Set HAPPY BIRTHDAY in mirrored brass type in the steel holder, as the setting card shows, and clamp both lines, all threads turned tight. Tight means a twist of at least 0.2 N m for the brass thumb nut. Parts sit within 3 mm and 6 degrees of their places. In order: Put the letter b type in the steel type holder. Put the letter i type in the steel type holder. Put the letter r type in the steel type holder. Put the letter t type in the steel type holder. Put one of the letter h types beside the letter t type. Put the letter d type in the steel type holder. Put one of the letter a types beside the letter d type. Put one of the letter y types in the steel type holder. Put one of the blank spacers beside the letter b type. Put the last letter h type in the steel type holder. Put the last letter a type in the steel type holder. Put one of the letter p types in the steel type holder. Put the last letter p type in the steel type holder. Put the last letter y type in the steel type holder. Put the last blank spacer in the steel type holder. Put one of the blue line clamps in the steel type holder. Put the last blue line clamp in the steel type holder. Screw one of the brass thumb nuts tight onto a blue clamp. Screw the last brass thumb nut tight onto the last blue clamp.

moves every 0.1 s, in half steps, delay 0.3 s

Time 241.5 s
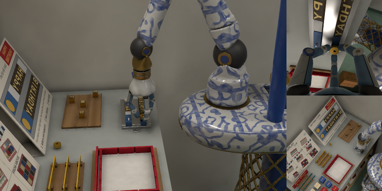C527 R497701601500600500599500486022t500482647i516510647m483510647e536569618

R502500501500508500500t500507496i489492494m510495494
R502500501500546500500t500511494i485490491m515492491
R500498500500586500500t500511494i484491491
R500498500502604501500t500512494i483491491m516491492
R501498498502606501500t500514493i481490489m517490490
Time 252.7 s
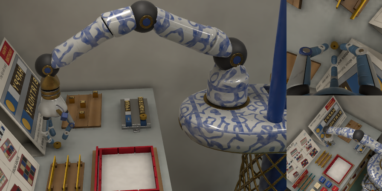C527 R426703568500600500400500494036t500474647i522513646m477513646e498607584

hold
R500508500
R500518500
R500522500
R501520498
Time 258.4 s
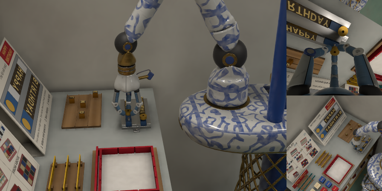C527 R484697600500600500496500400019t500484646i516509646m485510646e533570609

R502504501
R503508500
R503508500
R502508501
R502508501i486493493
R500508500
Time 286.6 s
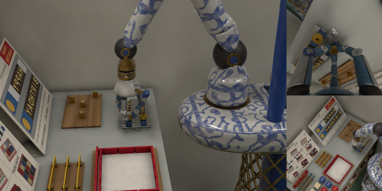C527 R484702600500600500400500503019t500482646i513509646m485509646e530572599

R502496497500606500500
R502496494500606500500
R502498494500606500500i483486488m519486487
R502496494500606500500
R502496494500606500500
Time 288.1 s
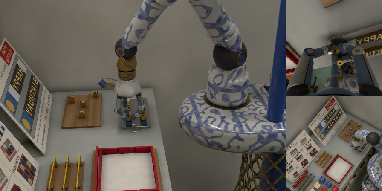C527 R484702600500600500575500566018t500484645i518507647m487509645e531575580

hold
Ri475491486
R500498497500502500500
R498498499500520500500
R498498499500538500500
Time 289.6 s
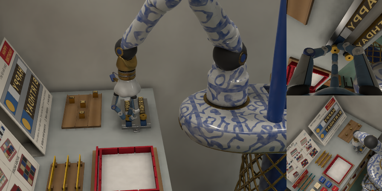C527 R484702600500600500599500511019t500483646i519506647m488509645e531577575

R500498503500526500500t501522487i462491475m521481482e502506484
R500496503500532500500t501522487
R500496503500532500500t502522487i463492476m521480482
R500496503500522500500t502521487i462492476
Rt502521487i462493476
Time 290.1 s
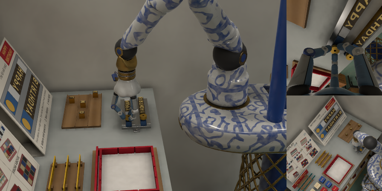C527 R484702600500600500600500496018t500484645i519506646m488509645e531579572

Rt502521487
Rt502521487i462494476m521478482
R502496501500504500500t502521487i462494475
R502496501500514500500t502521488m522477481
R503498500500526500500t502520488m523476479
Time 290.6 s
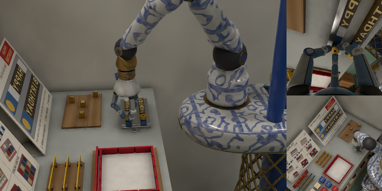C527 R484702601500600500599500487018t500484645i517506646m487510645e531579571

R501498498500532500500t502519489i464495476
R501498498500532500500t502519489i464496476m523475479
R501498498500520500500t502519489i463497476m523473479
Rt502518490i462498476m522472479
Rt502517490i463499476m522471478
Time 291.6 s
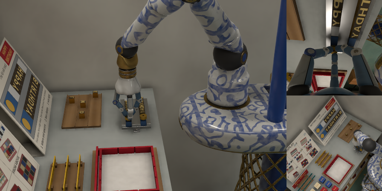C527 R485701601500600500593500464012t500488643i513504644m487509645e532580569

Rt500488504i508508503m492502502
Rt500486505i509510504m491502503
Ri508508503
Rt500498500i503503501m499501500
R502494501t500502500i500499500
R502480501t500502499i498498499
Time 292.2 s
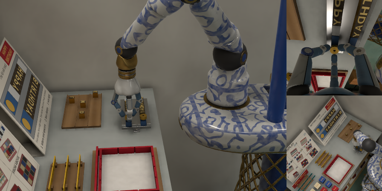C527 R484701601500600500593500463032t500475647i520512647m479511647e531580569

R502466501
R505460504t500501500e526488494
R508460506498498499500t500497500i502501500m497501500e525492489
R510468507500486497500t500491500i507504500m493504500
R510478510501474498500t500486500i512507500m488507500
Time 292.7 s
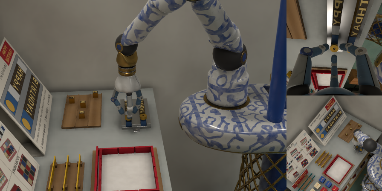C527 R484696601499600500593501463032t500476646i521512646m479512647e536578569

R512482511500466500500t500488500i511506500m489506500
R513484512500464500500
R515486513500462500500
R515486513500462500500m499501500
R517486514500464500500
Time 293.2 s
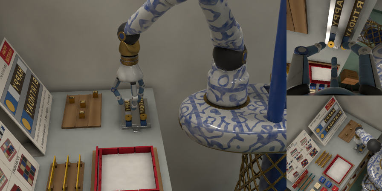C527 R487689604500600500599500484058t500462647i532518647m468518647e542573573

R518486516500464500500
R518488516501464498500
R517488514501464498500
R517486514500464500500
R518486516500464500500
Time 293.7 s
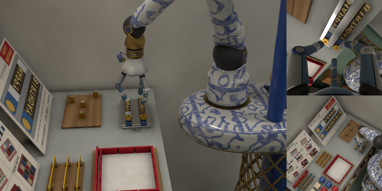C527 R492685608500600499598500520062t500461647i534519647m466519647e547568582

R518488516500464500500
R517488514500464500500
R517486514501462498500
R518486516501462498500
R518488516500466500500
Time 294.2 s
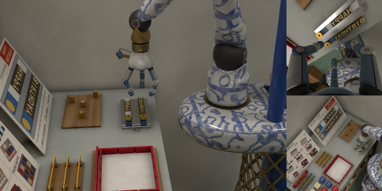C527 R497681612500600499583501556062t500461647i534519647m466519647e555564593

R517488514500468500500
R512490511501480498500e526500563
R507494507e515502528
Re509500511
R502498501500500500500
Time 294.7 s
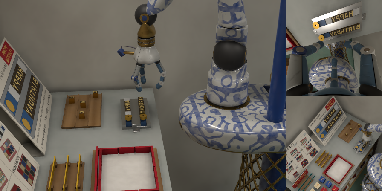C527 R501677616500600500563500578062t500461647i534519647m466519647e563562613

hold
hold
hold
hold
hold
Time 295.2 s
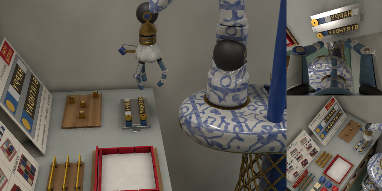C527 R502677616500600500562500578062t500461647i534519647m466519647e564562615

hold
hold
hold
hold
hold
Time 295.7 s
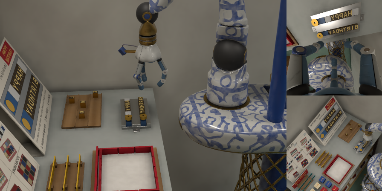C527 R502677616500600500562500578062t500461647i534519647m466519647e564562615

hold
hold
hold
hold
hold
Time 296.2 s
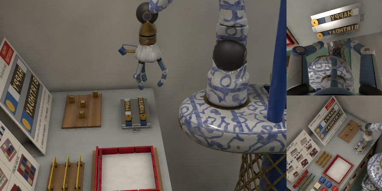C527 R502677616500600500562500578062t500461647i534519647m466519647e564562615

done
